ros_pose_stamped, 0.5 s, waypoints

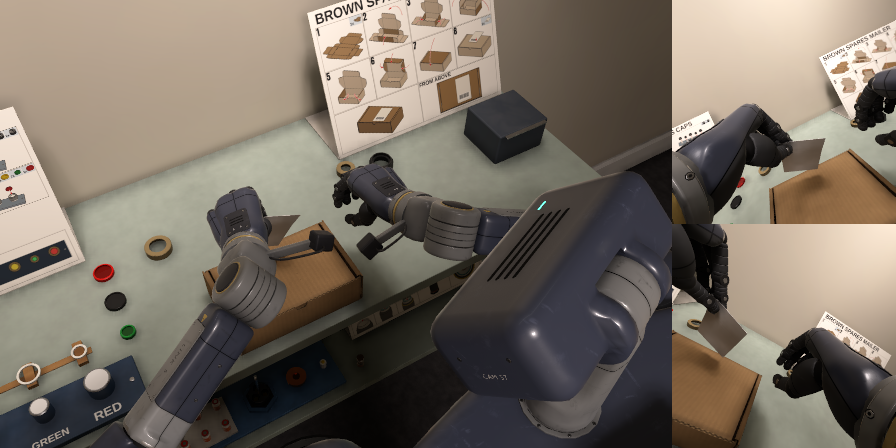R 518 -70 966, 48 15 -86, 87 0 48, 14, tips 15 32 124, 21 61 125, 4 61 126, -13 63 122, -27 64 109. L 538 70 1001, 46 -33 -83, -86 6 -50, 0, tips 14 -42 124, 21 -51 126, 3 -53 125, -13 -47 121, -28 -49 109. Base. Camera -99 283 1758, 57 -31 -76, -50 -87 -2
right_pose: {position: {x: 0.5175, y: -0.0700, z: 0.9659}, orientation: {x: 0.671, y: 0.694, z: 0.229, w: 0.124}}
right_gripper: {position: 0.0141}
right_thumb: {thumb_x: 0.0151, thumb_y: 0.0321, thumb_z: 0.1244}
right_index: {index_x: 0.0210, index_y: 0.0612, index_z: 0.1254}
right_middle: {middle_x: 0.0044, middle_y: 0.0612, middle_z: 0.1255}
right_ring: {ring_x: -0.0126, ring_y: 0.0626, ring_z: 0.1219}
right_little: {little_x: -0.0273, little_y: 0.0642, little_z: 0.1094}
left_pose: {position: {x: 0.5383, y: 0.0703, z: 1.0007}, orientation: {x: -0.621, y: 0.726, z: -0.288, w: 0.069}}
left_gripper: {position: 0.0000}
left_thumb: {thumb_x: 0.0145, thumb_y: -0.0423, thumb_z: 0.1238}
left_index: {index_x: 0.0205, index_y: -0.0506, index_z: 0.1257}
left_middle: {middle_x: 0.0027, middle_y: -0.0529, middle_z: 0.1252}
left_ring: {ring_x: -0.0129, ring_y: -0.0472, ring_z: 0.1213}
left_little: {little_x: -0.0279, little_y: -0.0488, little_z: 0.1087}
base: {forward: 0.0000, left: 0.0000, turn_left: 0.000}

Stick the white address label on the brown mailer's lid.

right_pose: {position: {x: 0.5304, y: -0.0683, z: 0.9529}, orientation: {x: 0.511, y: 0.851, z: 0.098, w: 0.070}}
right_gripper: {position: 0.0144}
right_thumb: {thumb_x: 0.0152, thumb_y: 0.0313, thumb_z: 0.1243}
right_index: {index_x: 0.0215, index_y: 0.0613, index_z: 0.1257}
right_little: {little_x: -0.0273, little_y: 0.0643, little_z: 0.1094}
left_pose: {position: {x: 0.5235, y: 0.0748, z: 0.9878}, orientation: {x: -0.649, y: 0.613, z: -0.446, w: 0.068}}
left_thumb: {thumb_x: 0.0205, thumb_y: -0.0759, thumb_z: 0.1052}
left_index: {index_x: 0.0189, index_y: -0.0265, index_z: 0.1136}
left_middle: {middle_x: 0.0046, middle_y: -0.0423, middle_z: 0.1195}
left_ring: {ring_x: -0.0129, ring_y: -0.0471, ring_z: 0.1213}
left_little: {little_x: -0.0280, little_y: -0.0487, little_z: 0.1087}
base: {forward: -0.0001, left: 0.0000, turn_left: 0.000}
